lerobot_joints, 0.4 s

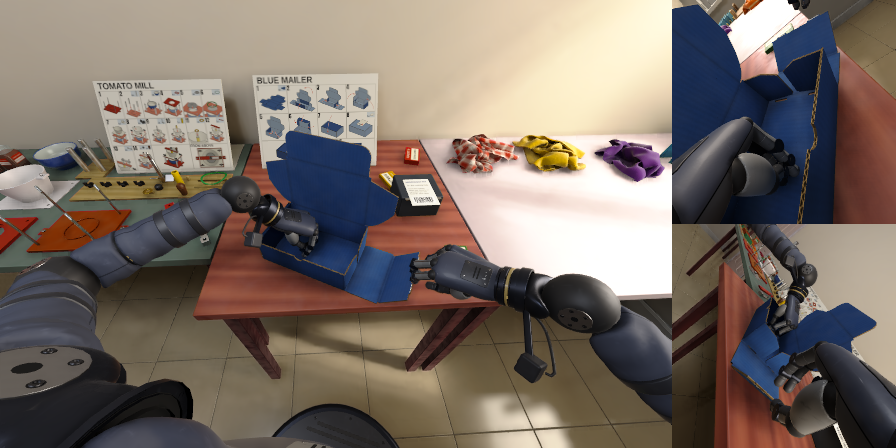R joints 29 55 -40 132 72 -45 -29, 421 -80 83, 36 31 -88, 13 92 38, 15, tips 16 34 122, 23 64 125, 6 64 124, -10 40 65, -22 39 58. L joints 37 58 -43 112 80 -63 -23, 474 203 15, 1 -1 -100, -46 89 -1, 0, tips 16 -55 120, 24 -43 122, 5 -41 120, -10 -43 56, -22 -42 51. Torso joints 610. Base. Camera 125 21 522, 66 19 -73, 28 -96 0
{"right_j1.pos": 29.2, "right_j2.pos": 54.5, "right_j3.pos": -39.8, "right_j4.pos": 132.0, "right_j5.pos": 72.0, "right_j6.pos": -45.3, "right_j7.pos": -28.7, "right_grip.pos": 16, "right_thumb_x.pos": 15.8, "right_thumb_y.pos": 34.2, "right_thumb_z.pos": 122.4, "right_index_x.pos": 22.8, "right_index_y.pos": 64.2, "right_index_z.pos": 124.6, "right_middle_x.pos": 6.3, "right_middle_y.pos": 64.5, "right_middle_z.pos": 124.0, "right_ring_x.pos": -10.2, "right_ring_y.pos": 40.4, "right_ring_z.pos": 64.8, "right_little_x.pos": -21.5, "right_little_y.pos": 39.4, "right_little_z.pos": 58.4, "left_j1.pos": 37.2, "left_j2.pos": 57.7, "left_j3.pos": -42.8, "left_j4.pos": 112.4, "left_j5.pos": 79.8, "left_j6.pos": -63.2, "left_j7.pos": -23.0, "left_grip.pos": 0, "left_thumb_x.pos": 15.6, "left_thumb_y.pos": -54.8, "left_thumb_z.pos": 119.9, "left_index_x.pos": 24.0, "left_index_y.pos": -43.5, "left_index_z.pos": 122.1, "left_middle_x.pos": 5.0, "left_middle_y.pos": -41.2, "left_middle_z.pos": 119.7, "left_ring_x.pos": -9.9, "left_ring_y.pos": -43.2, "left_ring_z.pos": 56.2, "left_little_x.pos": -21.6, "left_little_y.pos": -41.5, "left_little_z.pos": 51.5, "t1.pos": 610.2, "forward.pos": 0.0, "left.pos": 0.0, "turn_left.pos": 0.0}

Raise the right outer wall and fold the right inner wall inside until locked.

{"right_j1.pos": 27.7, "right_j2.pos": 54.0, "right_j3.pos": -40.6, "right_j4.pos": 130.5, "right_j5.pos": 72.0, "right_j6.pos": -43.3, "right_j7.pos": -30.7, "right_grip.pos": 29, "right_thumb_x.pos": 15.5, "right_thumb_y.pos": 24.8, "right_thumb_z.pos": 124.6, "right_index_x.pos": 24.1, "right_index_y.pos": 67.8, "right_index_z.pos": 125.1, "right_middle_x.pos": 6.3, "right_middle_y.pos": 68.3, "right_middle_z.pos": 125.5, "right_ring_x.pos": -9.5, "right_ring_y.pos": 40.0, "right_ring_z.pos": 65.9, "right_little_x.pos": -21.3, "right_little_y.pos": 38.6, "right_little_z.pos": 59.4, "left_j1.pos": 36.3, "left_j2.pos": 57.5, "left_j3.pos": -43.5, "left_j4.pos": 111.5, "left_j5.pos": 79.4, "left_j6.pos": -62.9, "left_j7.pos": -23.9, "left_grip.pos": 0, "left_thumb_x.pos": 19.5, "left_thumb_y.pos": -74.7, "left_thumb_z.pos": 108.2, "left_index_x.pos": 20.2, "left_index_y.pos": -37.2, "left_index_z.pos": 118.5, "left_middle_x.pos": 4.9, "left_middle_y.pos": -35.7, "left_middle_z.pos": 116.5, "left_ring_x.pos": -10.2, "left_ring_y.pos": -42.7, "left_ring_z.pos": 56.0, "left_little_x.pos": -21.6, "left_little_y.pos": -41.5, "left_little_z.pos": 50.5, "t1.pos": 609.6, "forward.pos": 0.0, "left.pos": 0.0, "turn_left.pos": 0.0}
